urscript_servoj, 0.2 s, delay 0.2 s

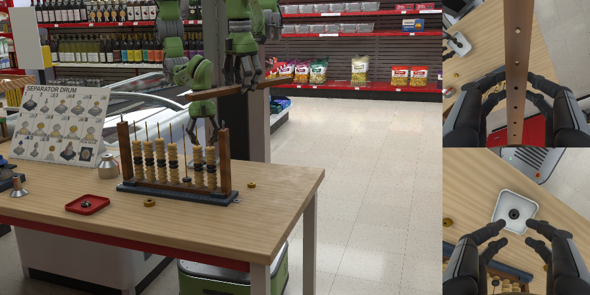R joints -39 -9 26 87 135 126 57, 365 34 889, 6 2 -100, -46 89 -1, 33, tips 19 -24 147, 18 24 147, -18 23 146, -18 -24 147. L joints 5 16 68 33 112 157 -18, 574 243 1126, 1 0 -100, 56 83 1, 27, tips 18 22 146, 18 -22 146, -18 -22 146, -18 22 146. Torso joints 829. Base. Camera 1823 627 1372, -89 -33 -31, -33 94 -5
servoj([-0.6817, -0.1652, 0.4602, 1.5180, 2.3536, 2.1949, 0.9948]) # right
rq_move(189) # right
set_thumb([0.019, -0.024, 0.147]) # right
set_index([0.018, 0.024, 0.147]) # right
set_middle([-0.018, 0.023, 0.146]) # right
set_ring([-0.018, -0.024, 0.147]) # right
servoj([0.0937, 0.2742, 1.1838, 0.5699, 1.9498, 2.7460, -0.3088]) # left
rq_move(199) # left
set_thumb([0.018, 0.022, 0.146]) # left
set_index([0.018, -0.022, 0.146]) # left
set_middle([-0.018, -0.022, 0.146]) # left
set_ring([-0.018, 0.022, 0.146]) # left
set_torso([0.829])
set_base([0.000, 0.000, 0.0000])

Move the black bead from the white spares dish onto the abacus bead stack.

servoj([-0.6854, -0.1734, 0.4648, 1.5276, 2.3491, 2.2003, 0.9953]) # right
rq_move(190) # right
set_thumb([0.019, -0.025, 0.147]) # right
set_middle([-0.018, 0.024, 0.146]) # right
servoj([0.0939, 0.2553, 1.2104, 0.5694, 1.9427, 2.7550, -0.3174]) # left
rq_move(229) # left
set_thumb([0.018, -0.001, 0.136]) # left
set_index([0.019, 0.011, 0.130]) # left
set_middle([-0.019, 0.009, 0.132]) # left
set_ring([-0.017, -0.009, 0.132]) # left
set_base([-0.003, 0.001, -0.0066])
